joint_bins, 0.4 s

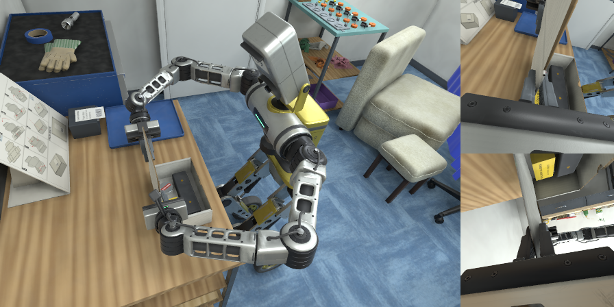R joints 88 39 -87 85 -36 51 -65, 502 -9 178, -2 91 -42, -100 -2 1, 9. L joints 102 55 -108 85 -17 61 -84, 497 151 179, 1 -91 -42, -100 -1 0, 8. Torso joints 296. Base. Camera 535 647 902, -31 -61 -73, -93 35 10

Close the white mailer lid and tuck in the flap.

127 132 129 131 129 131 127 130 128 128 128 128 128 128 128 16 128 128 128 128
